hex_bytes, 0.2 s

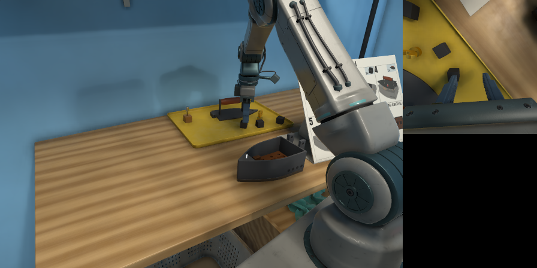R 158 401 909, 0 100 -1, -18 -1 -98, 48. Base. Camera 467, 0 46 89, 100 0 0

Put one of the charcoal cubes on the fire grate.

7D06D68367FF7F68BF852800800800
